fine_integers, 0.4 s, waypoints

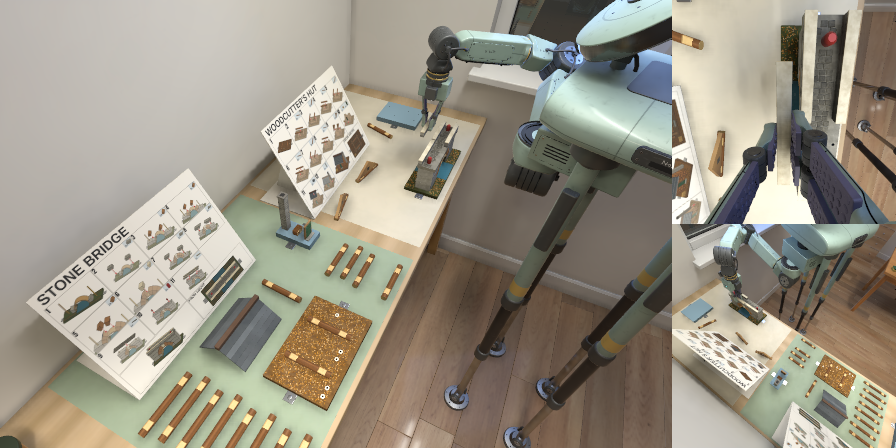R 580 -57 169, 1 -1 -100, -96 -28 0, 12. Base. Camera 8 957 887, 48 -50 -72, -72 -69 0
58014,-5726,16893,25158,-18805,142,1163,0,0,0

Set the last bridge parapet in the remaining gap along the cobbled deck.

50066,-1029,15569,25221,-18759,-7,0,-2,-47,0
